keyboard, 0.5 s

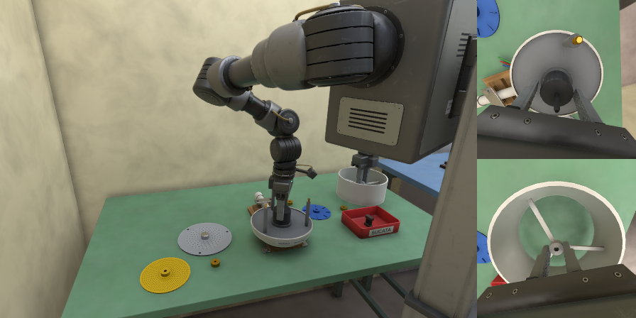R 517 512 1105, 0 100 0, 86 0 51, 25. L 139 482 818, 0 100 0, -30 0 -95, 68. Base. Camera 596, 0 35 94, 100 0 0

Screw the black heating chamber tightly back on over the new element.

R> a70 r65 s53 q9 x25 L> r1 q60
